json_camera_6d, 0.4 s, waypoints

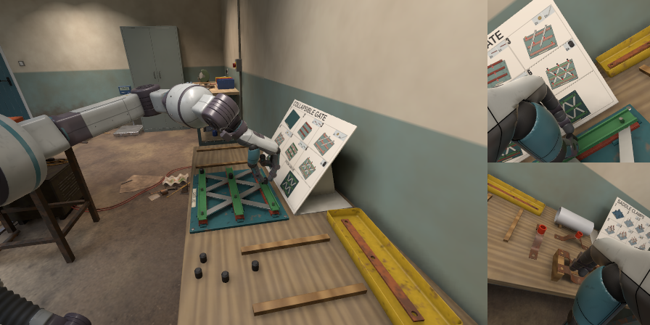R -184 206 163, 3 90 44, 99 5 -16, 119, tips 21 -14 152, 30 130 154, 6 130 155. L 73 46 713, 10 89 44, -98 16 -11, 2, tips 21 -41 153, 24 -72 155, 9 -55 79. Camera 424, -2 -90 -43
{"right": {"position": [-0.184, 0.206, 0.163], "rotation": [0.166, -0.433, 0.886, 0.986, 0.050, -0.160], "gripper": 0.119, "thumb": [0.021, -0.014, 0.152], "index": [0.030, 0.130, 0.154], "middle": [0.006, 0.130, 0.155]}, "left": {"position": [0.073, 0.046, 0.713], "rotation": [0.166, 0.420, -0.892, -0.981, 0.162, -0.106], "gripper": 0.002, "thumb": [0.021, -0.041, 0.153], "index": [0.024, -0.072, 0.155], "middle": [0.009, -0.055, 0.079]}}

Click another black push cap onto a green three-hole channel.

{"right": {"position": [-0.184, 0.206, 0.163], "rotation": [0.166, -0.432, 0.886, 0.986, 0.051, -0.159], "gripper": 0.119, "thumb": [0.021, -0.014, 0.152], "index": [0.030, 0.130, 0.154], "middle": [0.006, 0.130, 0.155]}, "left": {"position": [0.065, 0.037, 0.745], "rotation": [0.168, 0.422, -0.891, -0.981, 0.159, -0.109], "gripper": 0.000, "thumb": [0.023, -0.053, 0.150], "index": [0.026, -0.061, 0.151], "middle": [0.009, -0.055, 0.079]}}
